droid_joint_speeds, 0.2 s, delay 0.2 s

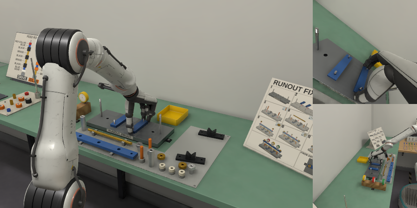R joints -15 13 111 -32 25 31, 660 149 21, 1 0 -100, 100 0 1, 104, tips 22 5 177, 34 130 178, 9 130 178, -15 61 79, -31 59 72. Torso joints 373. Base. Camera -307 -487 651, 79 45 -42, 49 -87 0

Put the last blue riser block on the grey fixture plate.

[0.00, 0.00, 0.00, 0.00, 0.00, 0.00, 0.20, -0.001, -0.035, -0.001, 0.001, 0.026, -0.001, 0.000, 0.025, 0.001, 0.000, 0.000, 0.000, 0.000, 0.000, 0.000, 0.000, 0.000, 0.000, 0.00]
